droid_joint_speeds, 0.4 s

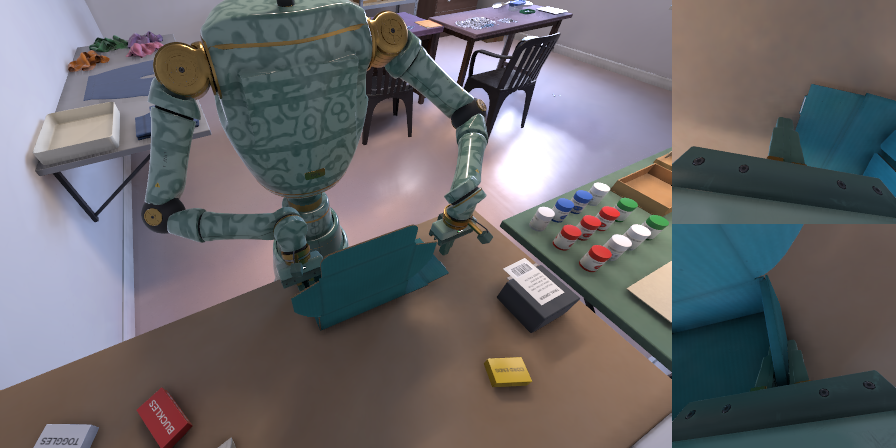R joints 31 32 -68 109 33 -90 97, 420 -125 22, 52 2 -85, 1 -100 -1, 12. L joints 41 47 -60 96 85 -98 75, 421 281 28, -1 1 -100, 3 -100 -1, 0. Torso joints 377. Base. Camera 811 -208 723, -64 26 -72, 39 92 -2

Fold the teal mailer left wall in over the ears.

[0.00, 0.00, 0.00, 0.00, 0.00, 0.00, 0.00, 0.89, -0.06, -0.07, -0.01, -0.13, -0.12, 0.12, -0.10, 1.00, 0.000, 0.000, 0.000, 0.000]
